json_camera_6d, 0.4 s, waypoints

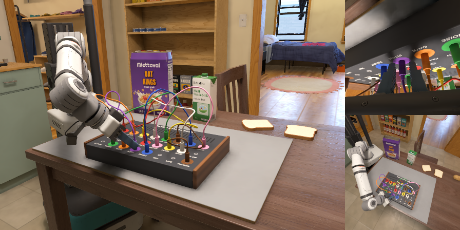R -119 82 786, 59 58 55, -52 -24 82, 22. Base. Camera 392, -3 -95 -30
{"arm": {"position": [-0.119, 0.082, 0.786], "rotation": [-0.612, 0.775, -0.160, -0.521, -0.243, 0.818], "gripper": 0.022}, "base": [0.000, 0.000, 0.000]}

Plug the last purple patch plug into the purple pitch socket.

{"arm": {"position": [-0.163, 0.032, 0.743], "rotation": [-0.661, 0.722, -0.205, -0.520, -0.245, 0.818], "gripper": 0.022}, "base": [0.000, 0.000, 0.000]}
